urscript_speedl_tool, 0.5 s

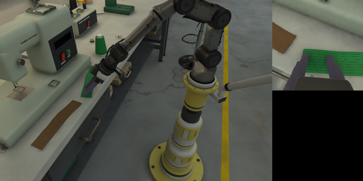R -205 578 667, -62 79 -1, -1 0 100, 36. Camera 771, 1 65 76, 100 -2 0

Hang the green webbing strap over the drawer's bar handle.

speedl(in_tool([0.000, -0.001, 0.000, 0.00, 0.01, 0.00]), a=5)
rq_move(190)
